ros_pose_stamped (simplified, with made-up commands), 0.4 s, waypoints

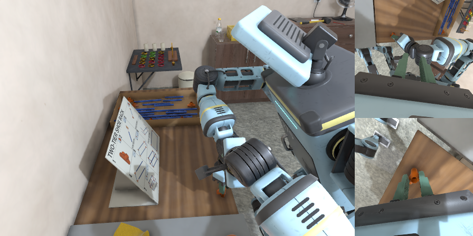R 352 41 52, 0 0 -100, 70 72 0, 24. L 392 166 313, 0 -71 -70, 0 -70 71, 26. Base. Camera 527 622 770, -1 -83 -55, -100 3 -3
right_pose: {position: {x: 0.3517, y: 0.0414, z: 0.0517}, orientation: {x: -0.375, y: -0.927, z: -0.002, w: 0.000}}
right_gripper: {position: 0.0235}
left_pose: {position: {x: 0.3920, y: 0.1658, z: 0.3128}, orientation: {x: 0.923, y: 0.000, z: 0.001, w: 0.385}}
left_gripper: {position: 0.0264}
base: {forward: 0.0000, left: 0.0000, turn_left: 0.000}

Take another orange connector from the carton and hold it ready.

right_pose: {position: {x: 0.3518, y: 0.0409, z: 0.0587}, orientation: {x: -0.375, y: -0.927, z: -0.002, w: 0.000}}
right_gripper: {position: 0.0304}
left_pose: {position: {x: 0.3922, y: 0.1653, z: 0.3198}, orientation: {x: 0.923, y: 0.006, z: -0.002, w: 0.385}}
base: {forward: 0.0001, left: -0.0001, turn_left: 0.000}
